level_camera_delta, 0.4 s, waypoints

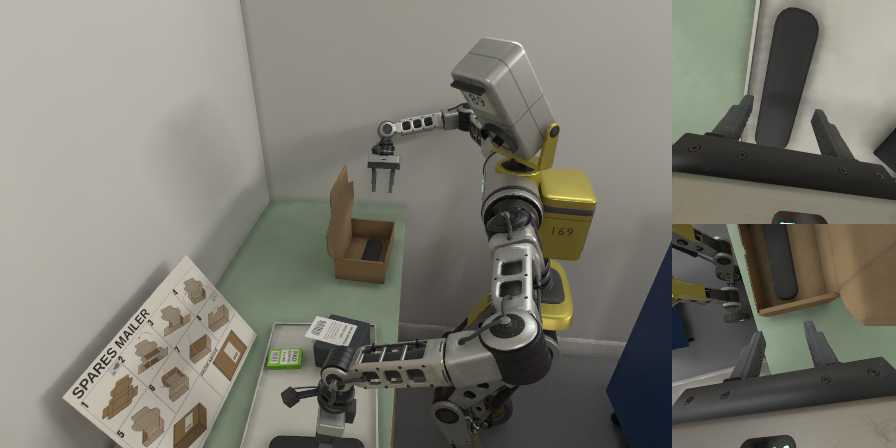R 132 679 1348, -11 90 -42, -97 0 24, 49. L -64 800 498, -21 98 1, 7 0 100, 74. Base. Camera 1641, -3 52 86, 100 5 0

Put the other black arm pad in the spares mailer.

R500500500 L499533500500501500500 B500500500
